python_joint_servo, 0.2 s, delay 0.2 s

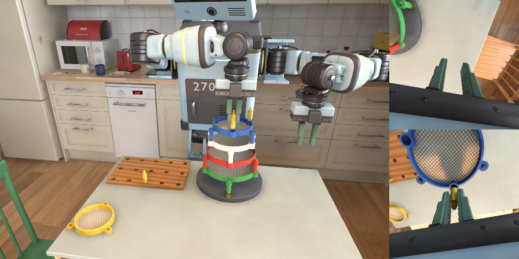R joints 119 -1 -90 74 -76 94 -105, 452 75 384, 0 0 -100, -1 100 0, 13. L joints 112 63 -94 118 94 -91 54, 406 306 302, 0 0 -100, 0 100 0, 26. Torso joints 489. Base. Camera 1178 65 673, -90 -13 -41, -14 99 0
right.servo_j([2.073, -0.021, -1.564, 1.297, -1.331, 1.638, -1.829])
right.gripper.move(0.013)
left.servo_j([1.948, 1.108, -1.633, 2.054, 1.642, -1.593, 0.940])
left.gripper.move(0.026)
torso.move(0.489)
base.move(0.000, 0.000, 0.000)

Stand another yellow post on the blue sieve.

right.servo_j([2.050, -0.015, -1.579, 1.321, -1.350, 1.615, -1.815])
right.gripper.move(0.000)
